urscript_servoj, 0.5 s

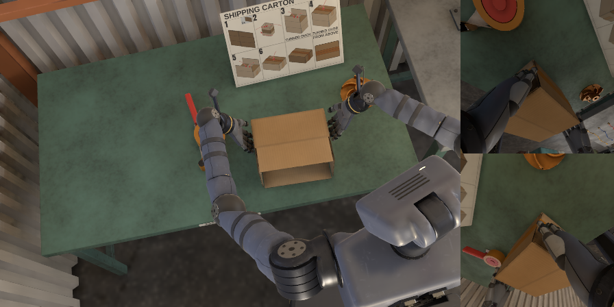R joints 42 24 -55 77 74 -61 131, 573 -2 181, 15 96 -25, -4 -25 -97, 29, tips 56 104 74, 27 143 97, 4 153 102, -18 144 98, -40 123 85. L joints 45 23 -29 49 74 -90 84, 597 168 181, -15 -96 -25, -4 -24 97, 29, tips 56 -104 74, 27 -143 97, 4 -154 102, -18 -144 98, -40 -123 85. Torso joints 854. Base. Camera -93 280 1674, 39 1 -92, -26 -96 -12
servoj([0.7330, 0.4205, -0.9613, 1.3414, 1.2931, -1.0666, 2.2802]) # right
rq_move(177) # right
set_thumb([0.056, 0.104, 0.074]) # right
set_index([0.027, 0.143, 0.097]) # right
set_middle([0.004, 0.153, 0.102]) # right
set_ring([-0.018, 0.144, 0.098]) # right
set_little([-0.040, 0.123, 0.085]) # right
servoj([0.7824, 0.3969, -0.5041, 0.8484, 1.2953, -1.5657, 1.4648]) # left
rq_move(177) # left
set_thumb([0.056, -0.104, 0.074]) # left
set_index([0.027, -0.143, 0.097]) # left
set_middle([0.004, -0.154, 0.102]) # left
set_ring([-0.018, -0.144, 0.098]) # left
set_little([-0.040, -0.123, 0.085]) # left
set_torso([0.854])
set_base([0.000, 0.000, 0.0000])

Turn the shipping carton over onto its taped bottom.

servoj([0.6375, 0.5260, -0.9886, 1.5256, 1.1521, -0.8874, 2.2989]) # right
rq_move(185) # right
set_thumb([0.055, 0.104, 0.074]) # right
set_index([0.027, 0.144, 0.096]) # right
set_middle([0.004, 0.146, 0.110]) # right
servoj([0.6221, 0.4792, -0.4222, 1.0487, 1.3364, -1.4462, 1.3753]) # left
rq_move(189) # left
set_thumb([0.056, -0.103, 0.075]) # left
set_middle([0.004, -0.144, 0.112]) # left
set_ring([-0.017, -0.145, 0.098]) # left
set_little([-0.040, -0.122, 0.086]) # left
